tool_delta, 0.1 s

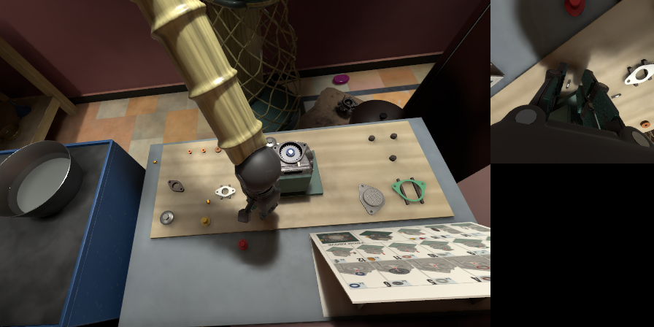R -17 616 197, 0 100 0, -68 0 74, 27. Camera 670, -9 87 48, 99 10 0

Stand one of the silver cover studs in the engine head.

R501500502500500501500
